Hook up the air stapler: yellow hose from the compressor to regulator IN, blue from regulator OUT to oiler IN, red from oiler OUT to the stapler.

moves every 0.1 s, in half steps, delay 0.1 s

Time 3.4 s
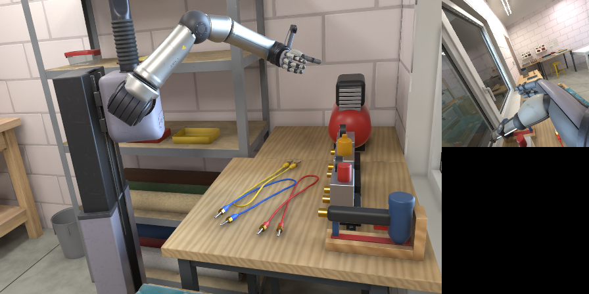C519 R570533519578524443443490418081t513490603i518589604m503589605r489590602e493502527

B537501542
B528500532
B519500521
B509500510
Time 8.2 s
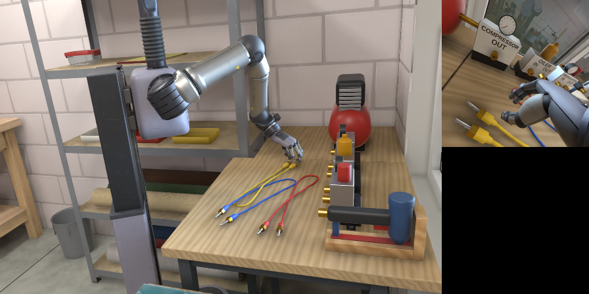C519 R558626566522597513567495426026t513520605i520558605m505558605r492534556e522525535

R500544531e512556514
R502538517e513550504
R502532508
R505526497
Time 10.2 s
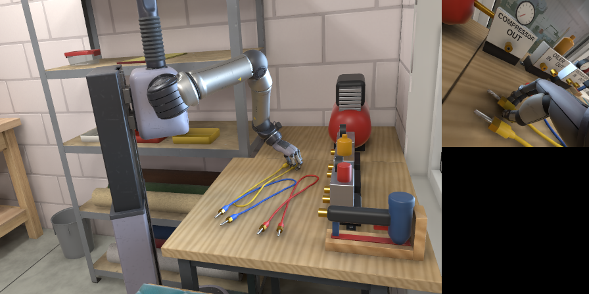C519 R559634569521597514568495427014t512524605i520549606m505551605r492534556e525534536

Rm500497500
R500500500t501511497i499494498m500497499r500500499
R499488503t502520495i499491498m500496498r500500497
R499470503t502525491i498488496m499493496
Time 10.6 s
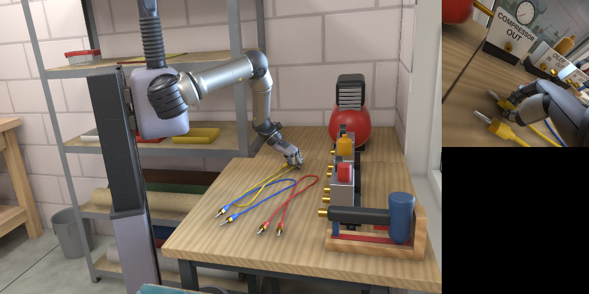C519 R560634569521597513568495427012t513524605i520548605m505549605r492534555e525534536

R499450503t502520493i498489496r500500497
R497446499t502516495i498490497m499493497
R497460499m500493497r500500498
Ri497490496r500500498
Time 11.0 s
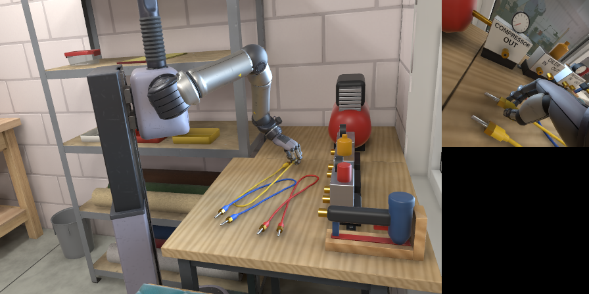C519 R559628569521597513568495427010t511527605i521548606m504550605r492534552e524529535

Rr500500498
hold
Rt504515496r500501498
hold
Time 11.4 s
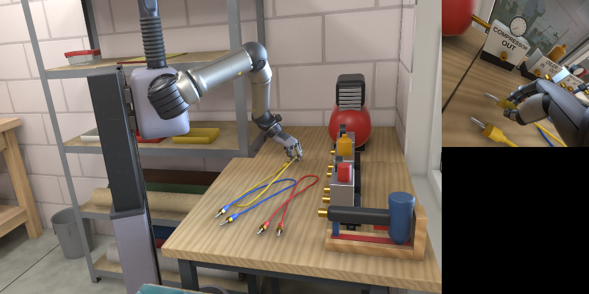C519 R560627569521597513568495427010t511526605i521548606m505550605r492534550e524528534

R498498501
Rt504516495r500501498
R496496502
hold
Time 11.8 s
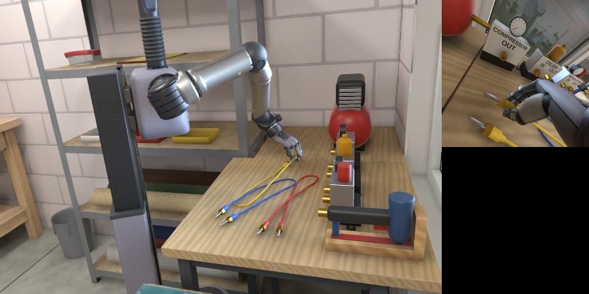C519 R560627569521597513568495427010t512526605i521548606m505549605r492536547e524528534

hold
hold
hold
R494474479501510502500
R486450455504520503500
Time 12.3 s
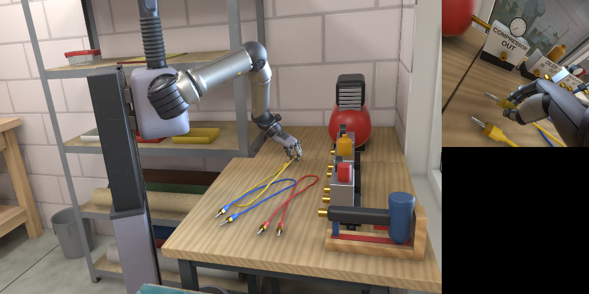C519 R559626569521597513567495426010t512526605i521548606m505549605r492536547e524528534

R479434432506530504500
R473436417509538504500
R470452407509544504500t504517494i497490496r500501500
R469468404511548503500t504519493i497489496m500492496
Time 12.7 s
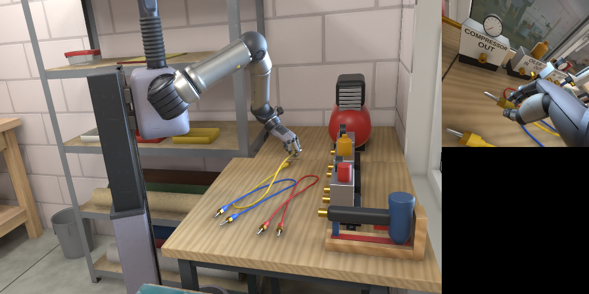C519 R557617560522597513556499417010t512526605i521548606m505549605r492536547e524520527

R468484402511550503500t505521492i497488495
R468492402511552503500t504515495i498490496m500493497
R468496402511552503500
R469498404513552503500m500494497
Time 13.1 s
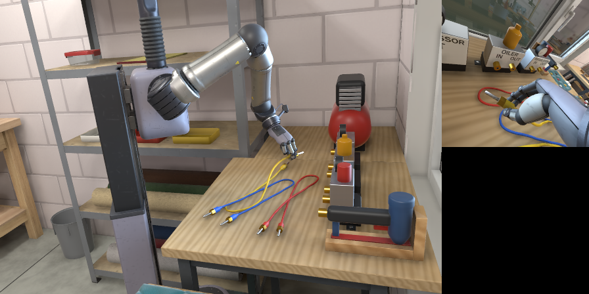C519 R552615545523596514532505406010t513526605i520549606m505549605r492537547e523515516

R469500404512552501500t502516495
R469500404512552501500
R469502404511552499500
R469502404511552499500
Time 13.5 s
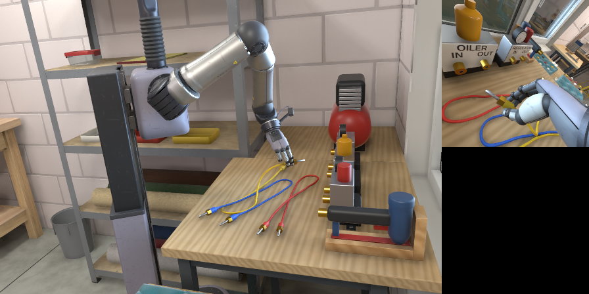C519 R548615530527596513506512401010t514526605i520549606m505549605r492537547e523513505

R467504405512552496500
R467506405512552496500
R467508405511550495500
R472512406509550495500
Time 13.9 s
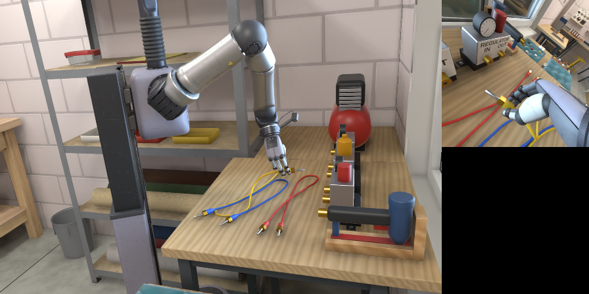C519 R543615515532594511479519404010t514526605i520549606m505549605r492537547e520512493

R487524417507542496500
R504534433505532497500t500517494
R523536452504520498500t500519494i498488496
R534528469t500521493m499493497
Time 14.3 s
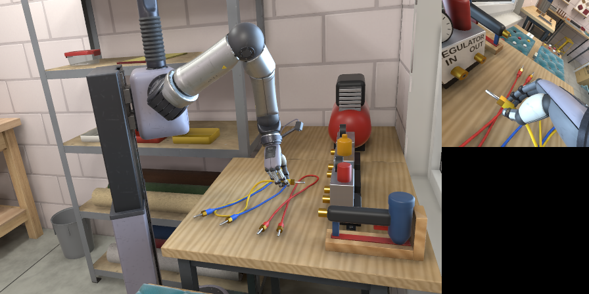C519 R541619502536593508459523412010t514526605i520549606m505549604r492537547e517513482

R529516483t501522492i497487495
R519506493
Rt502521492m500492496
Rt501515495i498489496m500495497
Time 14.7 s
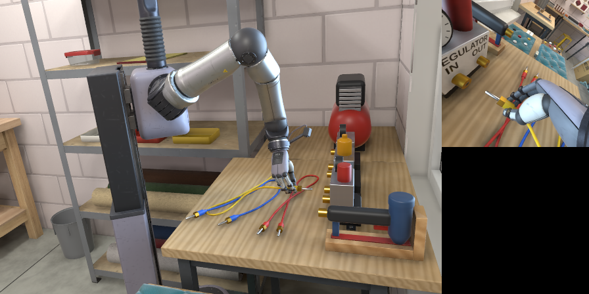C519 R546622499536593507457524413010t513526605i519549606m505549605r492537547e518516481

hold
Rm500495498
Ri499490496
R503498501500498500500
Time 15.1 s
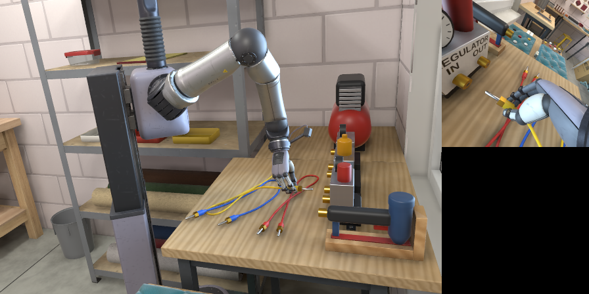C519 R546622499536593507457524413010t512526605i520549606m505549605r492537547e518517481

R513498498500496500500
R524498494500494500500
R534500492501492502500
R537500492501492502500
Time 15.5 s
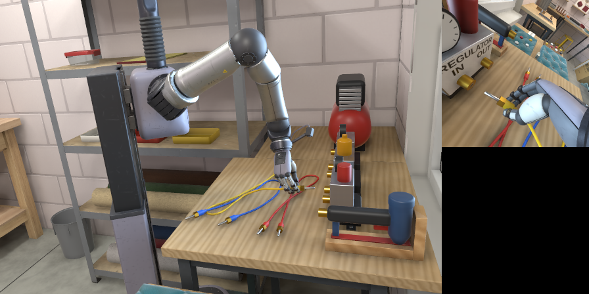C519 R548622499536593508458524412010t512526605i521548606m505549605r492537547e518517481

R532498493
R527498495500496500500
R524498494
R518498495
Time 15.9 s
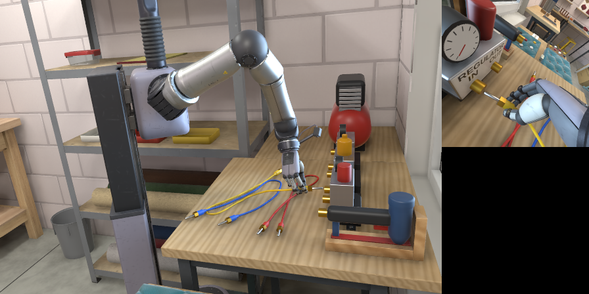C519 R553622497535593510461524411010t512526605i521548606m505549605r492537547e519518480

R513498498
Rt503516495i497489496m500493497
Rt504518494m500492496
Rt504520493i497488495m500491496
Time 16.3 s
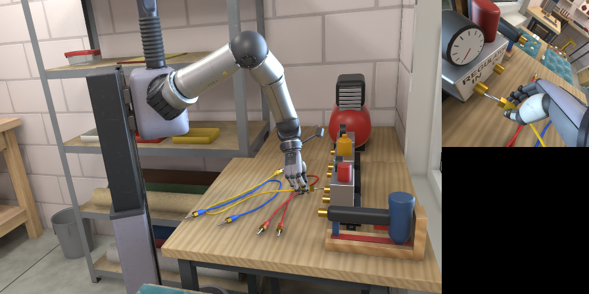C519 R554622497534593510461524411010t511526605i520548606m505550605r492537547e519518480

Rt505521493i497487495
R507498501
R501498502
R486498507
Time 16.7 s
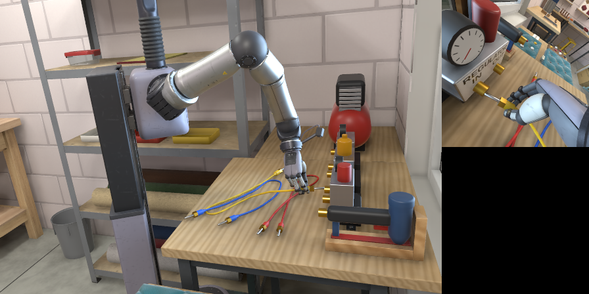C519 R554622497534593510461524411010t511526605i519548606m505550605r492537547e519518480

R474498511
R474500511
Rt503517495i498489496m500494497
Rt503515495
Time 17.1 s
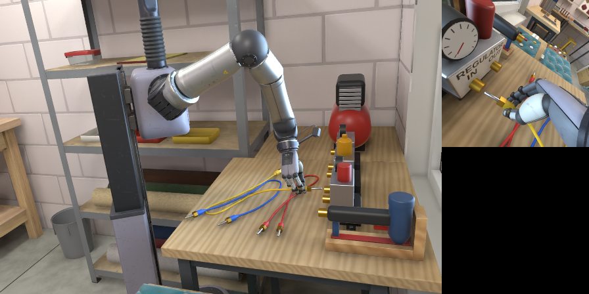C519 R551622498535593510461524411010t512526605i519548606m505549605r492537547e519517480

hold
Rt502516495
hold
hold
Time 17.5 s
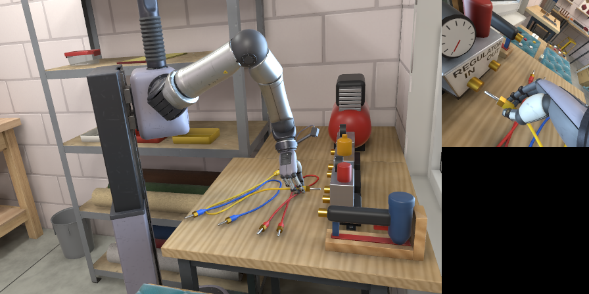C519 R551622498535593510461524411011t513526605i519548606m506549605r492537547e519517480

R503496501502506504500
R508496498503508505500
R514496497
R518498495
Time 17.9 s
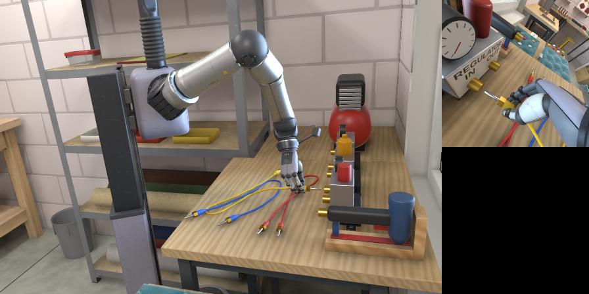C519 R552622498533594510459524412011t513526605i519548606m506549605r492537547e519518480

R520498494
R518498495
R512498496
hold
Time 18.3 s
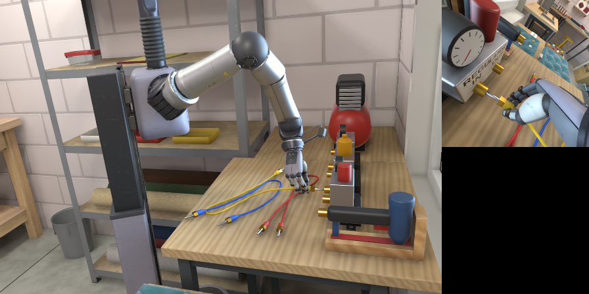C519 R555622497533594510457524413011t513526605i519548606m506549605r492537547e519518480

hold
hold
R510498497t501516495i499490496m499495498
R520498494t501523491i498487494m499492496
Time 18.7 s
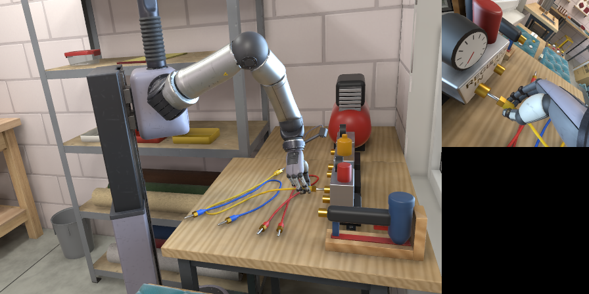C519 R556622497533594510458524413010t513526605i520548606m505549605r492537547e519519480

R528498493t502526489i497485493m499491495
R532498493t503527488i496484493m500489495
R537498490t505530486i497483492m500487493
R539500489t506532484i498481491m500486493
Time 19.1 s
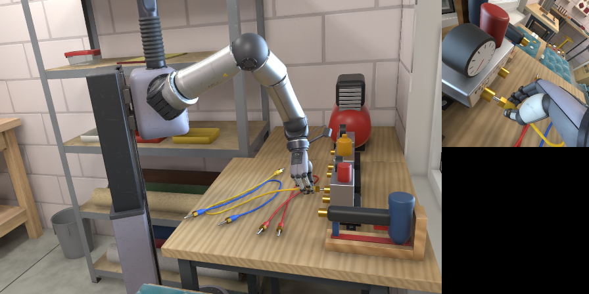C519 R559622495533594510457524413010t510526604i517548606m505549605r492537547e519519479

R539498489t509534483i501480491m498484491
R544498489499500498500
R540498491t512534483
R530500493t512534483
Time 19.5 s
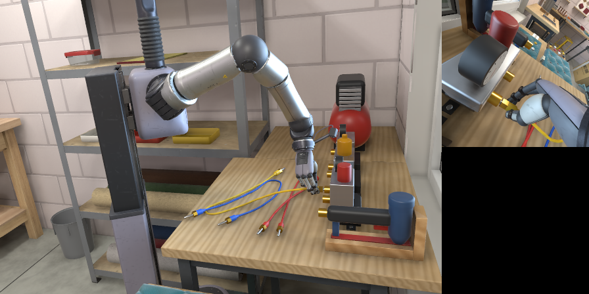C519 R562622494532594509457523413009t506527604i518547605m509549605r492537547e520521480

R513500500t510535482i498482491m496486492
R504500503
R496500505
R490500507
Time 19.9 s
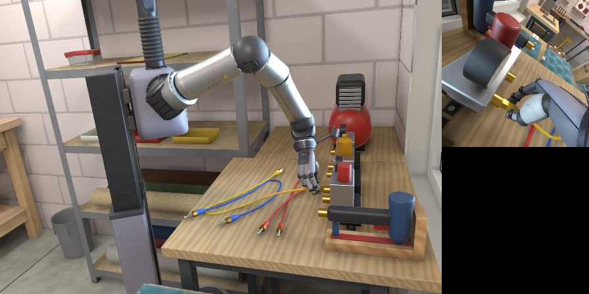C519 R562622494532594509457523413009t506527604i518547605m509549605r492537547e520521480

R490500507
hold
hold
R493498504
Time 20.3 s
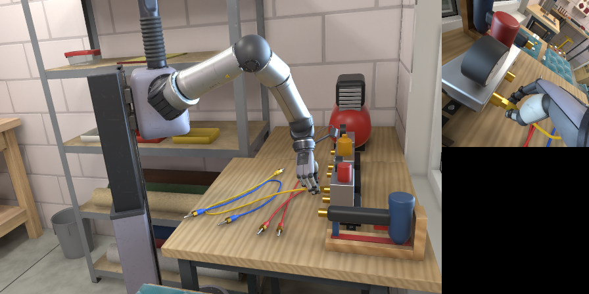C519 R562622494533594509457524413009t508527604i518548605m509549605r492537547e520520480

Rt508534483
hold
hold
Rt504522492i499488496m497490496
Rt501504499i500498499m499498499
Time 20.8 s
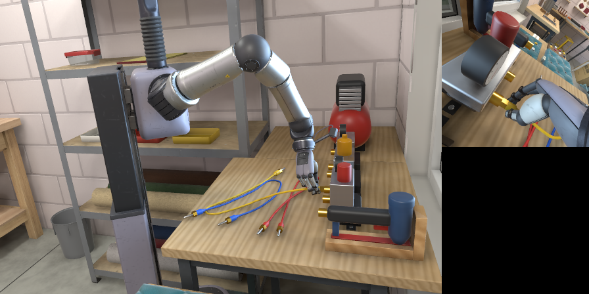C519 R562622494533594509457524413009t508527604i519548606m509550605r492537547e520520480

Rt500499500i500501500m500501500
Rt500498500i499502500m501502500
Rt499497499i499503499m501503499
Rt500495499i500507499m500505499r500499501
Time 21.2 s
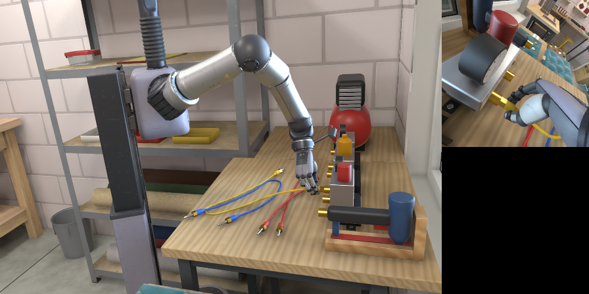C519 R561622495533594509457524413014t508524604i519550606m509552605r492537547e520520480

Rt502494500i500508500m499506500r500499504
Rt504497501m498505501r500499504
Ri501504500r500499505
Rr500499504
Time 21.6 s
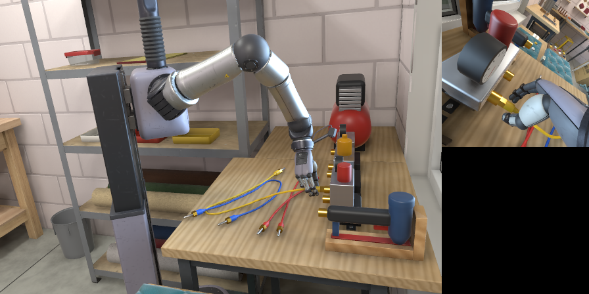C519 R561622495533594509457524413027t511519605i519558605m507559605r492535551e520520480

R495488503t501501500m498500500r500499504
R486464507
R472444521498492501500
R462440549494474501500t501500500
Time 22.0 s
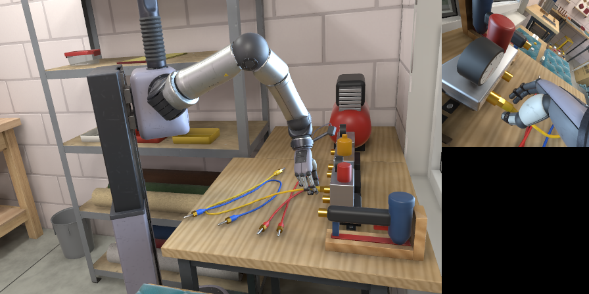C519 R560620495533594509457524413027t512520605i520559605m505559606r492534555e519519479

R453452576490452503500
R454470598486436503500
R454486611483426502500
R456496619483424502500
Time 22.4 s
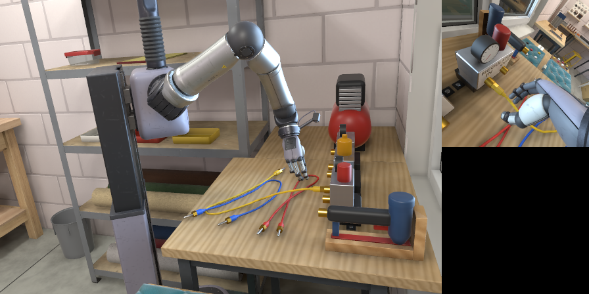C519 R553613508529595512484518403027t513520605i520559605m505559606r492534555e518512486

R456500624482422500500
R457502626483422497500
R456502628485420497500
R454502634486420494500
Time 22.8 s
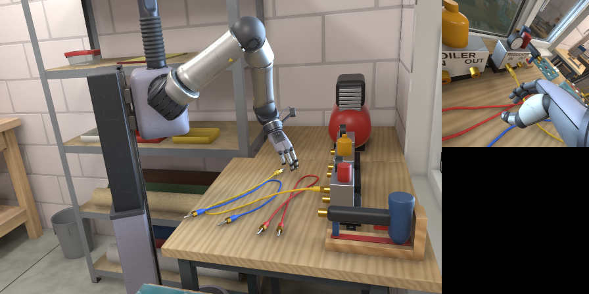C519 R548613524524596514519509402027t513520605i520559605m505559606r492534555e520510497

R455504636486420494500
R455506636486422491500
R460516624488428490500
R469538597491440491500
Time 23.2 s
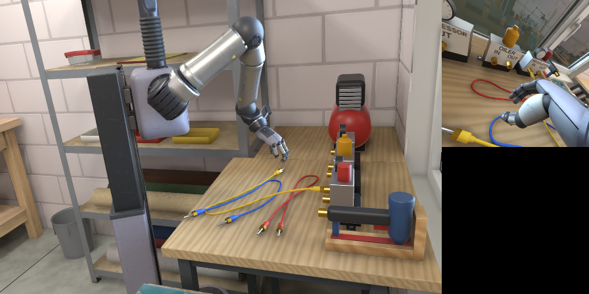C519 R541614547521596516561499421027t513520605i520559605m505559606r492534555e520510518

R480552566495454494500
R490544537
R497526517499486498500
hold
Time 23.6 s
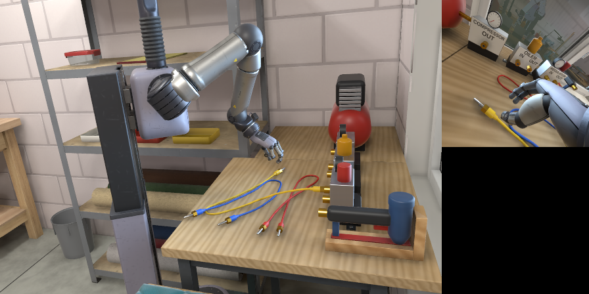C519 R539620555521596517575496434027t513520605i520559605m505559606r492534555e521515527

hold
hold
R504524512500504500500
R510548520500508500500
R512562523499510498500
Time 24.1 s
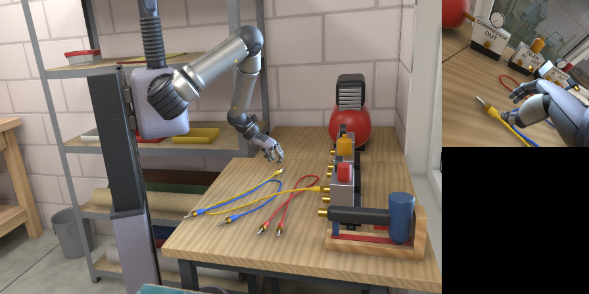C519 R539622556521596517575496434027t513520605i520559605m505559606r492534555e522519529

R510564520
R506556515
R503548510
R500532504
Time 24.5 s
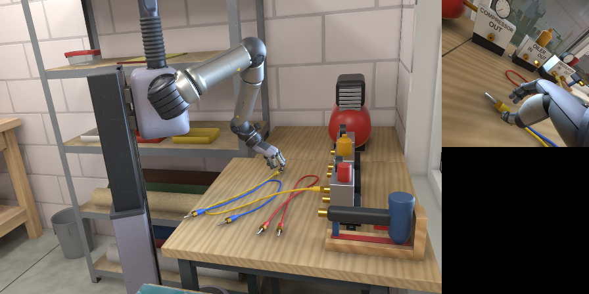C519 R541632559522596516573495432027t513520605i520559605m505559606r492534555e524527534

hold
hold
hold
hold
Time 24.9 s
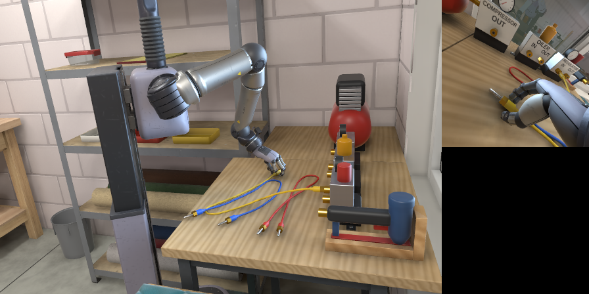C519 R541634559522596516573495432027t513520605i520559605m505559605r492534555e524529535

Rt500505500i500496500m500495500
R500502500
Rt500506500i500496500m500495500
Rt500505500i500496500m500495500
R499502503t499505500i500496500m500495500
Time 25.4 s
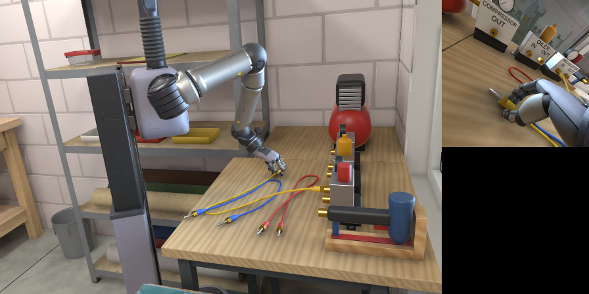C519 R541634559522596516573494432019t513524605i520555605m505556605r492534555e524529535

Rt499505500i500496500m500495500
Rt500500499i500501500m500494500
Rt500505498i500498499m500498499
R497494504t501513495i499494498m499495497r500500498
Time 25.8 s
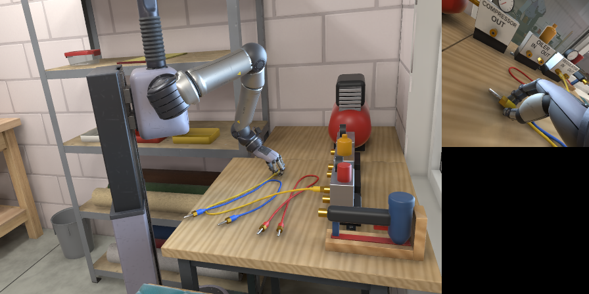C519 R541634559523596516573494431014t513526605i520553605m506552606r492534555e524529535

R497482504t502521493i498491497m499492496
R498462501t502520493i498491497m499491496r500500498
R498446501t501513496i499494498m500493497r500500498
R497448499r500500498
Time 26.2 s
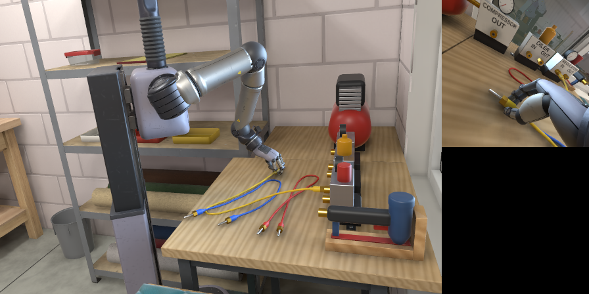C519 R541632559522596516573495432011t513529604i519552605m505552605r492534553e523526534

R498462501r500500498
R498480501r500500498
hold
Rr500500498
